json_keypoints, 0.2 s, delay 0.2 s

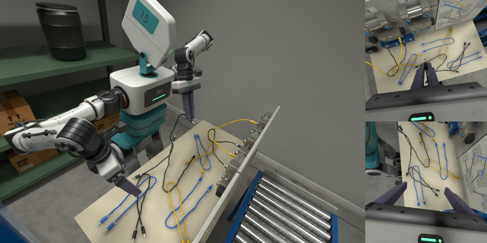R 374 -400 249, 12 38 -92, 95 -30 0, 128. L 385 -55 339, 36 -8 -93, -19 -98 1, 12. Base. Camera 672 -615 764, -40 70 -59, 81 58 14
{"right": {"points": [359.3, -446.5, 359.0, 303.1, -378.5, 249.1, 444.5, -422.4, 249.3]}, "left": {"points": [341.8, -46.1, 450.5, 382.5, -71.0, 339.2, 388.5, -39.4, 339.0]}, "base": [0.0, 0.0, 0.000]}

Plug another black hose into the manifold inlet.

{"right": {"points": [359.4, -446.7, 358.8, 303.2, -378.6, 248.9, 444.5, -422.5, 249.1]}, "left": {"points": [352.9, -49.4, 476.8, 395.6, -55.3, 364.3, 393.7, -35.4, 364.4]}, "base": [0.2, 0.0, 0.000]}
